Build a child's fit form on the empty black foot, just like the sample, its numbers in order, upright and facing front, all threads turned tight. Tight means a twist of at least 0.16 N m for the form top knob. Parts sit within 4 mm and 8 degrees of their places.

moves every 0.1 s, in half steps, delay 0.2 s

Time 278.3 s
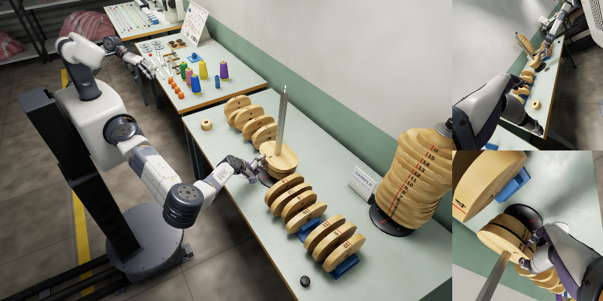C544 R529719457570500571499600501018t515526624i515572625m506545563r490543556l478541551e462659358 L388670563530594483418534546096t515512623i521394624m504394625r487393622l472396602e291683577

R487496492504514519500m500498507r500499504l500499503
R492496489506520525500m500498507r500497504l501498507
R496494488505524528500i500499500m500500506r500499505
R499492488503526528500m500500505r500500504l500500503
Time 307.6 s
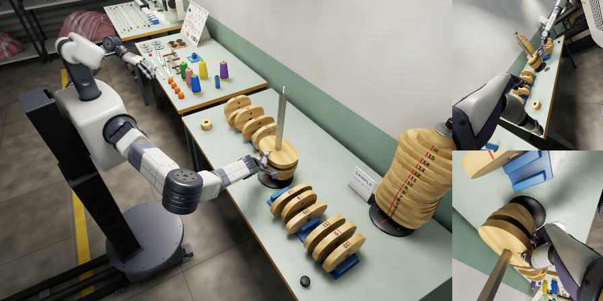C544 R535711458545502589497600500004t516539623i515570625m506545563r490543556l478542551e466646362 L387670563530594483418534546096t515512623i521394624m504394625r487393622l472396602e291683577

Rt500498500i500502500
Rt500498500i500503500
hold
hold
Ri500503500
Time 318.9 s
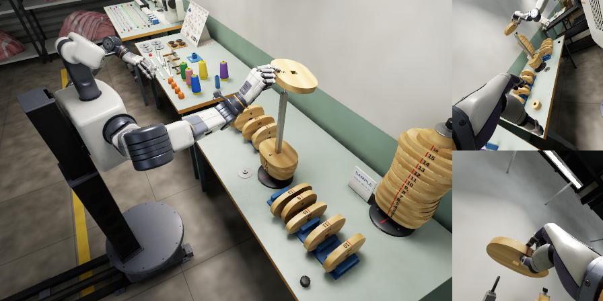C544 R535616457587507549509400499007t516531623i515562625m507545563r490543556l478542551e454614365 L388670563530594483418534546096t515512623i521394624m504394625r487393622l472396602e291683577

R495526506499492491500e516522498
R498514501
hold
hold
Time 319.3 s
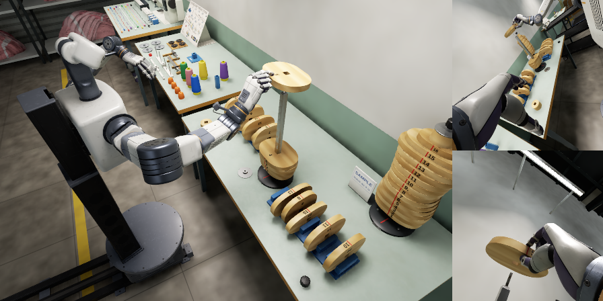C544 R533623459582500557500400500007t516531623i515562625m507545563r490543556l478542551e457620364 L388670563530594483418534546096t515512623i521394624m504394625r487393622l472396602e291683577

hold
hold
hold
hold
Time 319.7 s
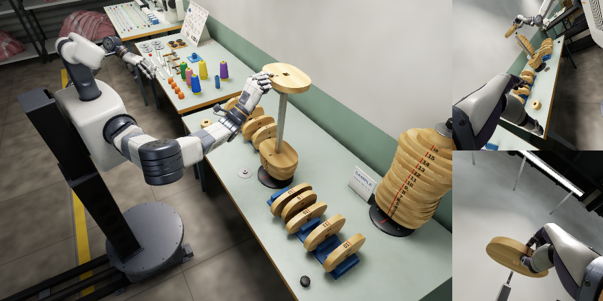C544 R533623459582500557500400500007t516531623i515562625m507545563r490543556l478542551e457619364 L388670563530594483418534546096t515512623i521394624m504394625r487393622l472396602e291683577

hold
hold
R500510500502500496500
R498520501504502492500
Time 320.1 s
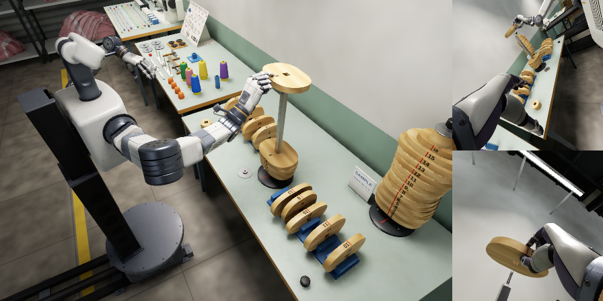C544 R533623459582500557500400500007t516531623i515562625m507545563r490543556l478542551e457619364 L388670563530594483418534546096t515512623i521394624m504394625r487393622l472396602e291683577

R501530502503502490500
R501534502501500492500
R500536500502500496500e520528503
R498536501e516520506
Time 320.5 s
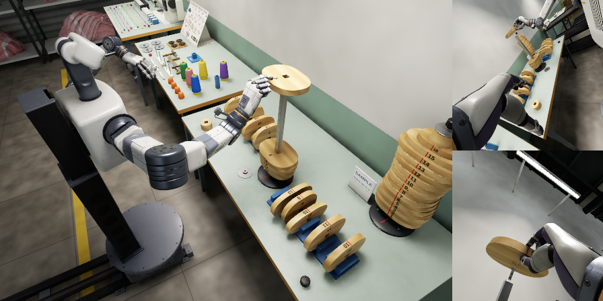C544 R533627459582496556496400499007t516531623i515562625m507545563r490543556l478542551e461626364 L388670563530594483418534546096t515512623i521394624m504394625r487393622l472396602e291683577

R498536501e514524502
R498534501e512528499
R499528498500500497500e510522500
R500524500
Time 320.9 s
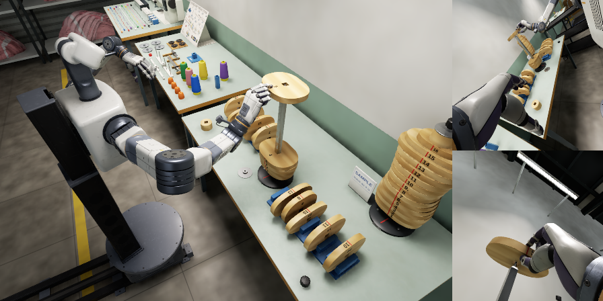C544 R533635460582494556495400498007t516531623i515562625m507545563r490543556l478542551e464631364 L388670563530594483418534546096t515512623i521394624m504394625r487393622l472396602e291683577

R500514500
hold
R500498500500500500500
hold
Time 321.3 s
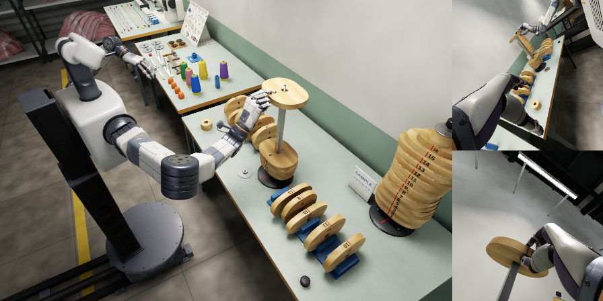C544 R533640460582494556494400498007t516531623i515562625m507545563r490543556l478542551e466634364 L388670563530594483418534546096t515512623i521394624m504394625r487393622l472396602e291683577

hold
hold
R497512500
R497526500
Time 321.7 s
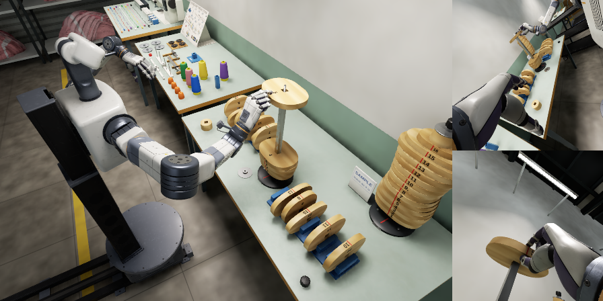C544 R533640460582494556494400498007t516531623i515562625m507545563r490543556l478542551e466634364 L388670563530594483418534546096t515512623i521394624m504394625r487393622l472396602e291683577

R500548500
R502568499
R500588500
R500598500
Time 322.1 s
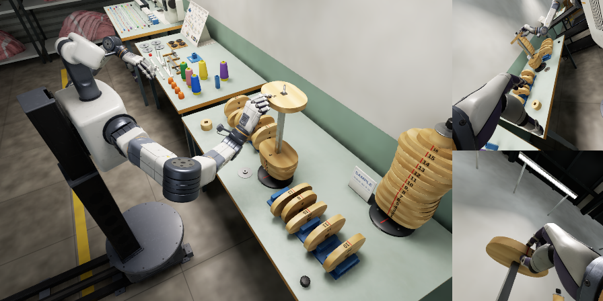C544 R533647460582494556494400498007t516531623i515562625m507545563r490543556l478542551e468642364 L387670563530594483418534546096t515512623i521394624m504394625r487393622l472396602e291683577

R500606500
R500606500
R498606501
R498604501t501519494i504479492
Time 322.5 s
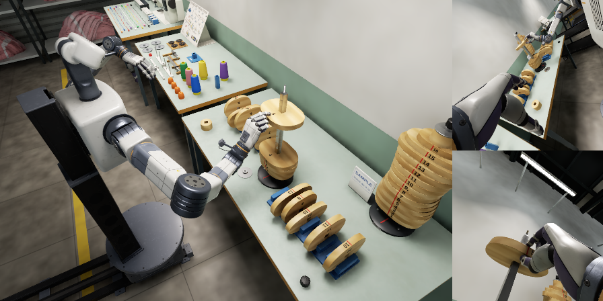C544 R533669459582494556494400498007t515531623i515562625m507545563r490543556l478542551e470662365 L388670563530594483418534546096t515512623i521394624m504394625r487393622l472396602e291683577

R498606501498502501500
R500600500
R500586500500500500500
R500570500
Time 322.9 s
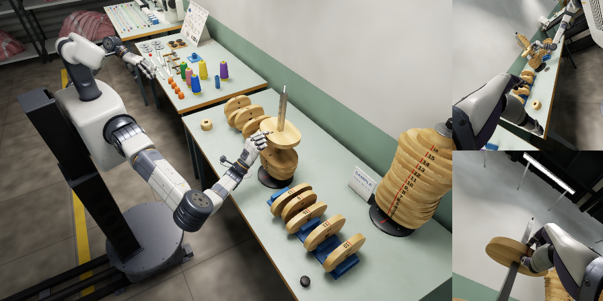C544 R533692460583495556495400498008t515531624i516562625m507545563r490543556l478542551e467682368 L388670563530594483418534546096t515512623i521394624m504394625r487393622l472396602e291683577

R498548501
R498532501
R500514500
hold
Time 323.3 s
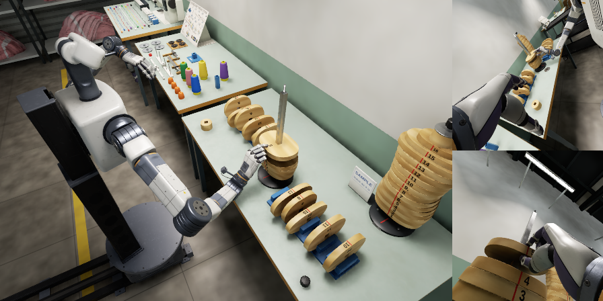C544 R533706460583494556495400498008t515531624i516562625m507545563r490543556l478542551e465691371 L388670563530594483418534546096t515512623i521394624m504394625r487393622l472396602e291683577

hold
R500498500t501510498i501489497
R500500500500500500500t500501500i500499500
Rt500498500i500502500
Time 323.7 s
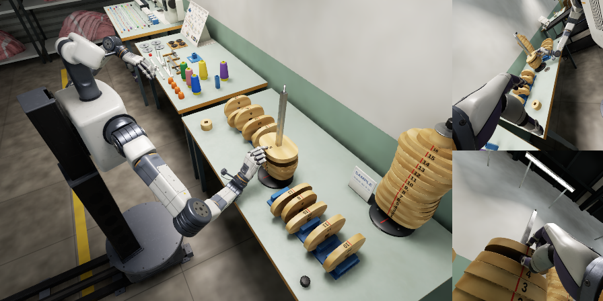C544 R533707460583495556495400498008t515531624i516562625m507545563r490543556l478542551e465691371 L388670563530594483418534546096t515512623i521394624m504394625r487393622l472396602e291683577

Rt500496500i500504500
hold
hold
hold
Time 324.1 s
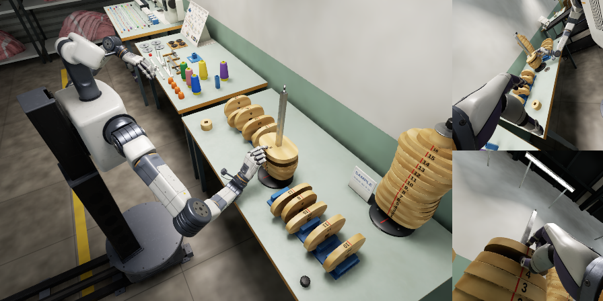C544 R533707460583495556495400498012t515528624i516566626m507545563r490543556l478542551e465691371 L387670563530594483418534546096t515512623i521394624m504394625r487393622l472396602e291683577

hold
Rt500497500
hold
R496500498t500496500
R485500493
R476500487
R472500485t501498500
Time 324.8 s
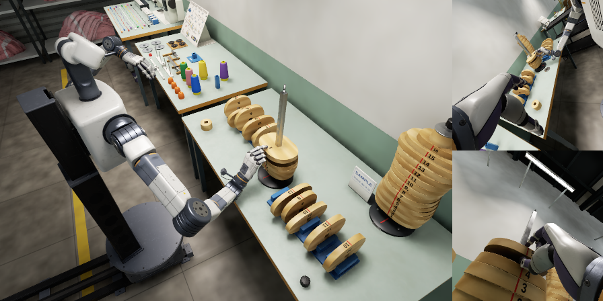C544 R531707459583495556495400498016t515526624i516567626m507545563r490543556l478542551e465690370 L388670563530594483418534546096t515512623i521394624m504394625r487393622l472396602e291683577

R472498488501502502500t501500500
R473498493503504505500t501501500
R474498501508510511500t500503500i500501500m500499503r500498502l500499502
R472498515513516518500m500499506r500499504l500499503
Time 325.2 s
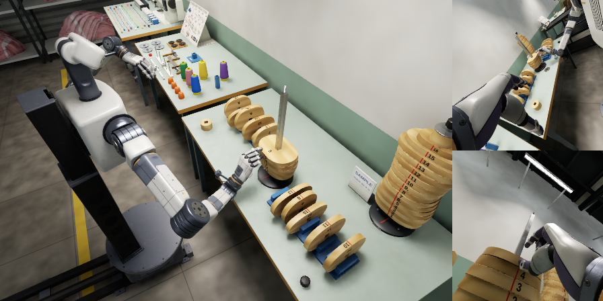C544 R525707456584496555497400497017t516524624i516567626m507545563r490543556l478542551e464688367 L387670563530594483418534546096t515512623i521394624m504394625r487393622l472396602e291683577

R470496531518520522500t499501501i499501500m500500506r501497505l501498505
R473496541520520520500m499500506r500499506l500499503
R479496550521522519500m499500505l500500503
R485494555521522519500m500499504r500501503l500500502
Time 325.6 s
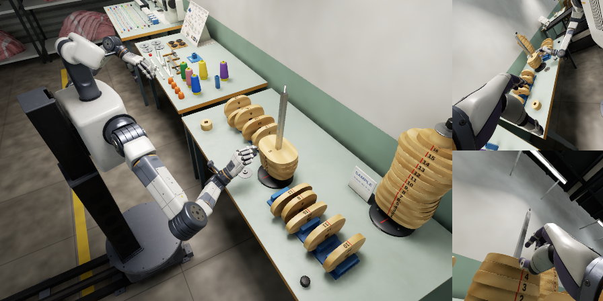C544 R519706462590503543510402485016t515526625i515568626m507544570r490540562l478540556e460697371 L387670563530594483418534546096t515512623i521394624m504394625r487393622l472396602e291683577

R491494560521522522500m500500502r500500502
R500494562519522523500m500500502r500500502l501500501
R506494564519520523500l501500501
R513494567519518523500r500500501
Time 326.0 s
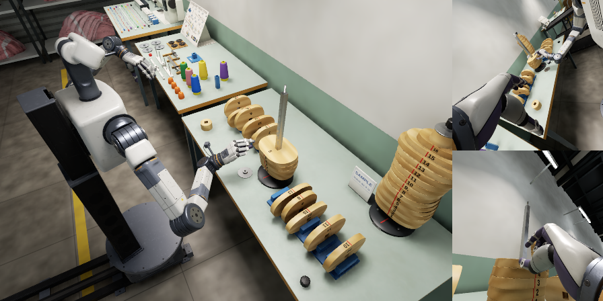C544 R518705474595512528521408467015t515526625i515568626m506543574r490540565l478540558e455716387 L387670563530594483418534546096t515512623i521394624m504394625r487393622l472396602e291683577

R519494568519518526500l500499501e498546614
R524492569517518527500e503532618
R527492569515516528500e503522618
R529494572516514530500e503510621
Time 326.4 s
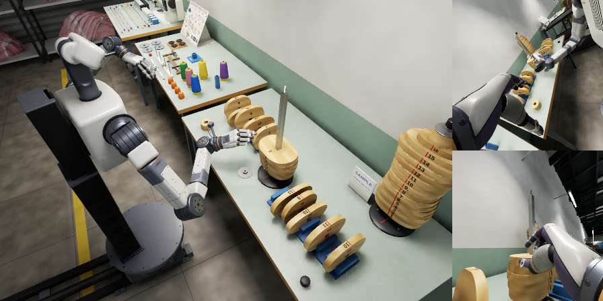C544 R522705488595527517532419451015t515526625i515568626m506543574r490540566l478539559e455727411 L388670563529594483418534546096t515512623i521394624m504394625r487393622l472396602e291683577

R531494574515512531500
R531492574513512532500
R527492576513510532500
R523492577513510532500
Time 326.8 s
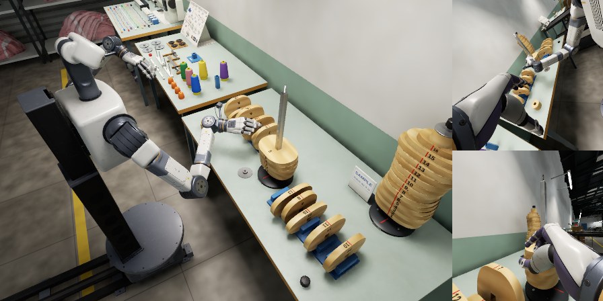C544 R528704504587547512544434439015t515526625i515568626m506543574r490540566l478539559e455727437 L388670563530594483418534546096t515512623i521394624m504394625r487393622l472396602e291683577

R517494579513510532500
R509494582512510533500
R502496585512510533500e508436600
R494498585512510533500e518424588
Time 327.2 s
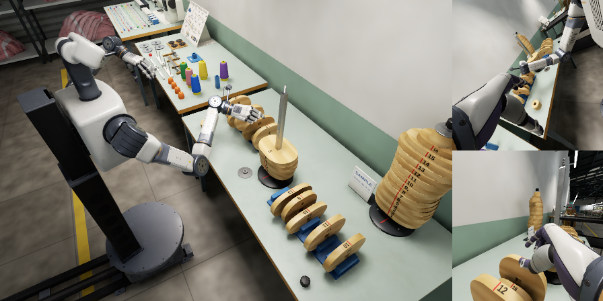C544 R532703521574566511553453429015t515526625i515568626m506543574r490540566l478539559e455718463 L388670563529594483418534546096t515512623i521394624m504394625r487393622l472396602e291683577

R488498583512510533500e520416579
R481500580513512535500e512410575
R476504573513514532500e504410568
R474508570513514532500e498406563
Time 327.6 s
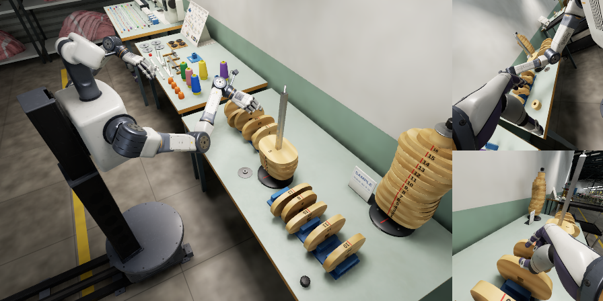C544 R529704539557582512556473421015t515526625i515568626m506543574r490540566l478539559e458700481 L388670563529594483418534546096t515512623i521394624m504394625r487393622l472396602e291683577

R476514556512514531500e494410553
R481518543511514529500e493414542
R487520526509512523500e494434529
R494516512507510517500e497454517
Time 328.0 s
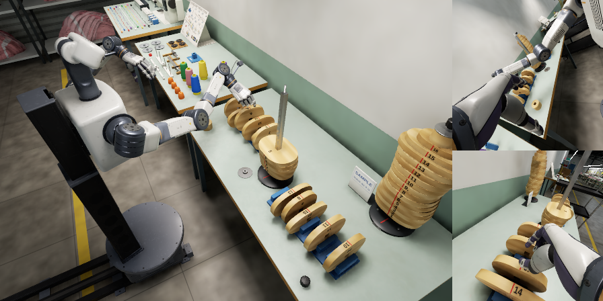C544 R523707552539591515550493414015t515526625i515568626m506543574r490540566l478539559e457681493 L387670563530594483418534546096t515512623i521394624m504394625r487393622l472396602e291683577

R500510503505506511500
R502504499
hold
hold
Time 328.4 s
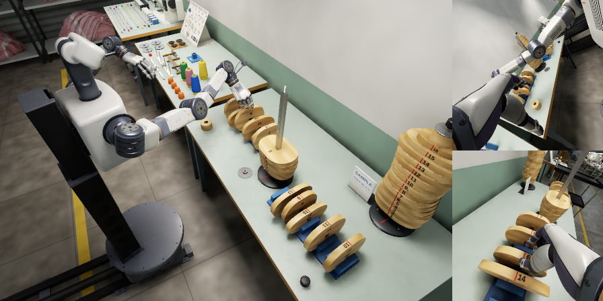C544 R522709554531593517546501411015t515526625i515568626m506543574r490540566l478539559e457674495 L388670563530594483418534546096t515512623i521394624m504394625r487393622l472396602e291683577

hold
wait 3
R498508501
R497516502497500500500
R497526502e499500498
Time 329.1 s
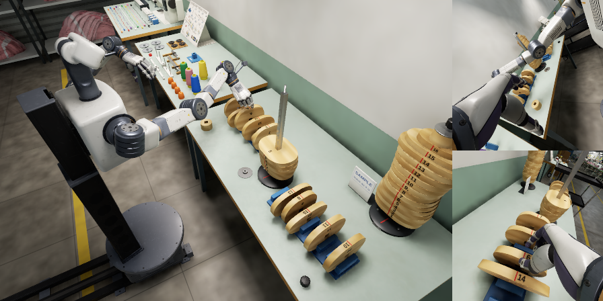C544 R522710554532593517546500411015t515526625i515568626m506543574r490540566l478539559e457675495 L387670563530594483418534546096t515512623i521394624m504394625r487393622l472396602e291683577

R498530501e502504496
R499528498e504508495
R499520498e502506496
hold
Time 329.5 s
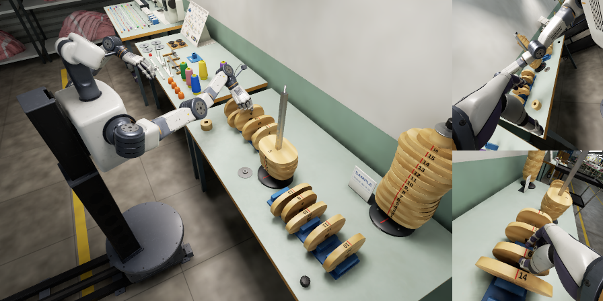C544 R521716554532594516546499411015t515526625i515568626m506543574r490540566l478539559e457675495 L388670563530594483418534546096t515512623i521394624m504394625r487393622l472396602e291683577

hold
hold
Rt500506500i500494500
hold
Rt500506500i500493500
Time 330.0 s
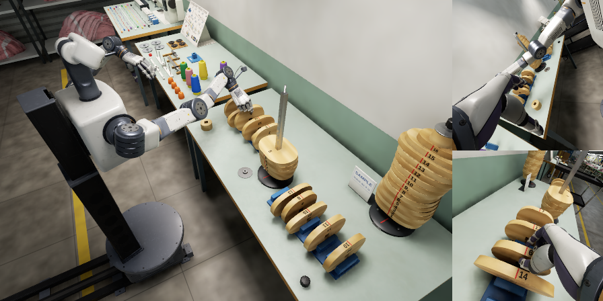C544 R521717554532594516546499411013t515527625i515567626m506543574r490540566l478539559e457675495 L387670563530594483418534546096t515512623i521394624m504394625r487393622l472396602e291683577

Rt500502499i500497499
Rt501509497i501490497m500500499r500500499
Rt502518494i503483494m500500497r500500497l501500497
Rt503523492i504479492
Rt502522492m500500497r500500497
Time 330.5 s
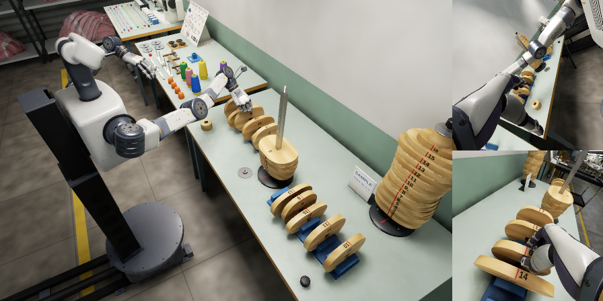C544 R521717554532594516546499411008t515531624i515562626m506544573r490540565l478539558e457675495 L388670563530594483418534546096t515512623i521394624m504394625r487393622l472396602e291683577

Ri503479492m500500497r500500497l501501498
Rt502521493m500500497r500500497l501501498
Rm500500497r500500497l500501498
hold
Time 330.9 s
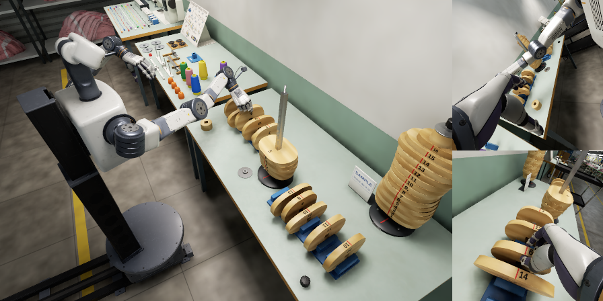C544 R521717554532594516546499411007t515531624i515562625m506544569r490540561l479540555e457675495 L388670563530594483418534546096t515512623i521394624m504394625r487393622l472396602e291683577

R500492500m500500497r500501497l500500498
R500480500
R500464500m500500497r500501498l500501498e514484495
R500452500e517476493
R500444500500496497500m500501498r499501499l500501499e523482491
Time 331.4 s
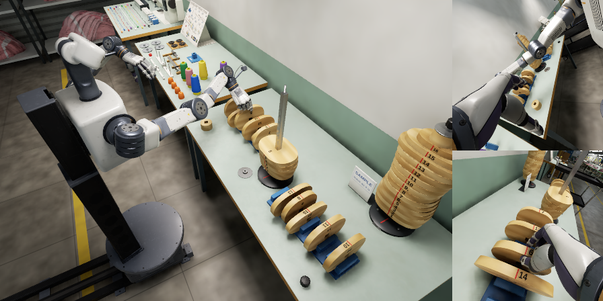C544 R521715554532594516546499411007t515531624i515562625m506544566r490541558l479540552e458674494 L388670563530594483418534546096t515512623i521394624m504394625r487393622l472396602e291683577

R498444497498492494500e526498481
R496450491496490491500e531506475
R496458488497490492500m500500499r500501499e531506475
R495458489497488492500e536494472
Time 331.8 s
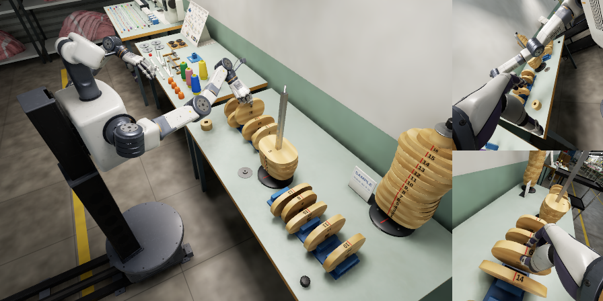C544 R521703553534593516550497413008t515531624i515562625m507545563r490542557l478542551e464673491 L388670563530594483418534546096t515512623i521394624m504394625r487393622l472396602e291683577

R493458490497488492500e550458464
R492454486495486493500e560426453
R488430469491478491500e568398437
R482406454489468488500e566388421
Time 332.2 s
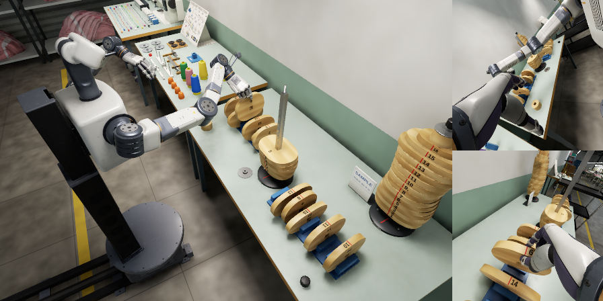C544 R520694551539591517557491418007t515531624i515562625m507545563r490543556l478542551e474665483 L388670563530594483418534546096t515512623i521394624m504394625r487393622l472396602e291683577

R478392442488464487500e555386412
R474388440487462485500e538386412
R473388438484460482500e523384408
R473386438485460479500e513396407
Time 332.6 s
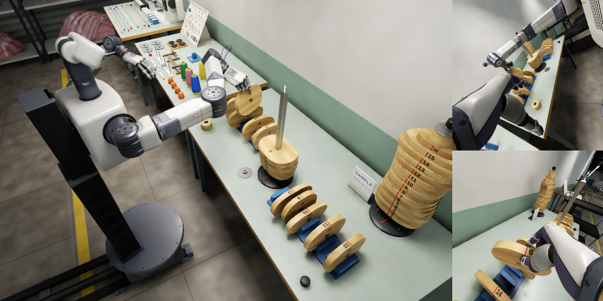C544 R516675541543588519573479435007t515531624i515562625m507545563r490543556l478542551e486641465 L388670563530594483418534546096t515512623i521394624m504394625r487393622l472396602e292684577

R476392436485462479500e508422408
R479398436484464477500e504440409
R482400434486466473500e500448404
R486404432486468470500e498460398
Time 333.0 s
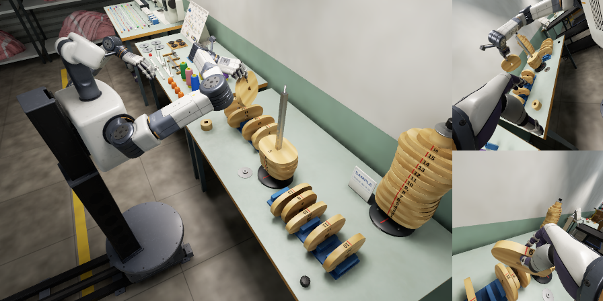C544 R511651528551583523583460461007t515531624i515562625m507545563r490543556l478542551e488623444 L387670563530594483418534546096t515512623i521394624m504394625r487393622l472396602e292684577

R491408428488470469500e495470393
R495416425490470465500e492484385
R503424422493472463500
R511430419495474462500
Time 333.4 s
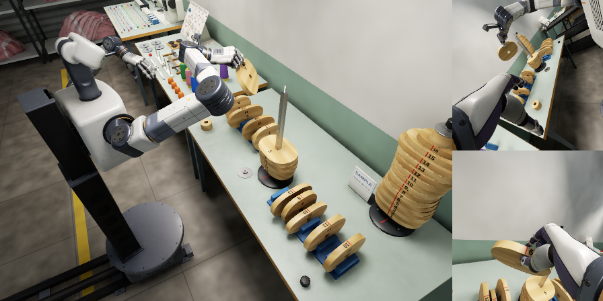C544 R509631513562573528578439486007t515531624i515562625m507545563r490543556l478542551e487617421 L387670563530594483418534546096t515512623i521394624m504394625r487393622l472396602e292684577

R518440416499476461500
R528450411504478460500
R537464407507480458500e468588363
R545476404510480459500
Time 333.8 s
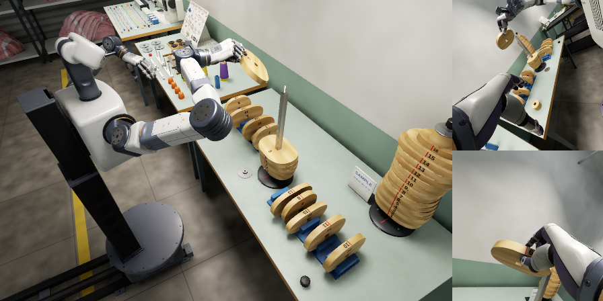C544 R512616495574554540559419501007t515531624i515562625m507545563r490543556l478542551e484627393 L388670563530594483418534546096t515512623i521394624m504394625r487393622l472396602e292684577

R551488402513478459500
R555502402514478461500
R552518414512480465500
R543528430510480469500
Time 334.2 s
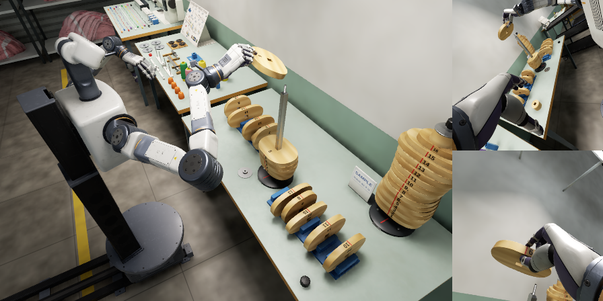C544 R522611475579527554532405502007t515531624i515562625m507545563r490543556l478542551e472651367 L388670563530594483418534546096t515512623i521394624m504394625r487393622l472396602e292684577

R534532448507480473500
R527536461504482475500e465548478
R519538474499486478500
R510532486498488484500
